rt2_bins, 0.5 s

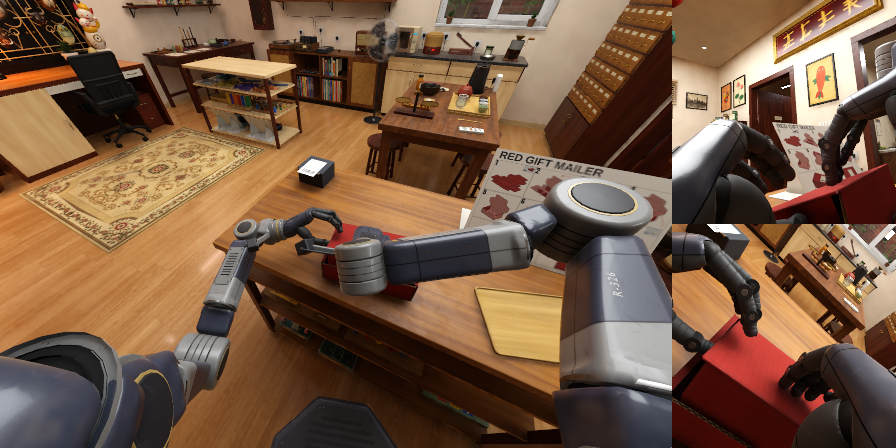R 446 -2 943, 18 -3 -98, 97 -13 18, 67, tips 15 4 124, 21 86 126, 4 87 125, -12 90 122, -28 92 108. L 510 72 943, -12 -91 -39, -50 39 -78, 30, tips 15 -22 124, 21 -67 125, 6 -67 125, -13 -68 121, -28 -70 109. Base. Camera 114 12 1391, 69 10 -71, 14 -99 0

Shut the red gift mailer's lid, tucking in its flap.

0 118 129 107 127 129 122 75 128 128 128 128 130 127 128 130 128 128 128 128 128 128 128 136 177 150 128 128 128 181 128 126 128 128 128 128 127 128 128 128 128 128 128 128 128 128 128 128
